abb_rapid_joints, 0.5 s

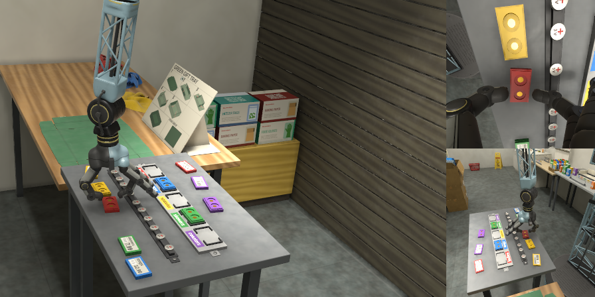R joints 34 70 5 116 26 -11 -34, 490 -241 30, 5 -3 -100, 91 -42 5, 40, tips 0 -33 158, 30 125 157, 0 31 160, -30 125 157. Torso joints 880. Camera -317 -1491 846, 65 65 -39, 73 -68 10
MoveAbsJ [34.4,70.4,5.1,116.1,26.4,-10.6,-34.4], vmax, fine, tool0;
g_MoveTo 40.4;
Set_thumb [0.0,-33.1,157.9];
Set_index [30.3,124.6,156.8];
Set_middle [0.0,30.6,159.9];
Set_ring [-30.3,124.6,156.8];
Set_torso [880.1];

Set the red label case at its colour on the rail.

MoveAbsJ [34.4,71.3,5.1,115.2,26.3,-10.6,-34.3], vmax, fine, tool0;
g_MoveTo 40.5;
Set_thumb [0.0,-33.1,158.0];
Set_index [30.3,123.9,157.5];
Set_middle [0.0,30.7,159.9];
Set_ring [-30.3,123.9,157.5];
